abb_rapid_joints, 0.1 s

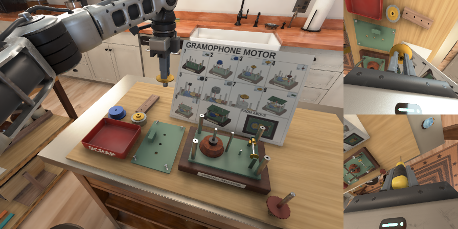R joints 127 65 -99 94 -73 113 -134, 403 -366 327, 2 -1 -100, -25 -97 1, 29. L joints 96 24 -83 53 89 -101 -60, 584 202 212, 0 -1 -100, 100 1 0, 15. Torso joints 489. Base. Head 18 41. Camera 120 26 461, 72 24 -66, 31 -95 0
T_ROB_R: MoveAbsJ [127.0,65.3,-98.9,94.3,-73.2,112.8,-134.4], vmax, fine, tool0;
T_ROB_R: g_MoveTo 28.9;
T_ROB_L: MoveAbsJ [96.3,23.8,-83.0,52.9,89.3,-101.1,-59.9], vmax, fine, tool0;
T_ROB_L: g_MoveTo 15.3;
Set_torso [489.2];
Set_base [0.0,0.0,0.0];
Set_head [18.2,41.0];

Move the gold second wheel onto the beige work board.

T_ROB_R: g_MoveTo 18.9;
T_ROB_L: MoveAbsJ [92.8,24.3,-83.6,47.6,86.8,-97.2,-66.1], vmax, fine, tool0;
T_ROB_L: g_MoveTo 0.1;
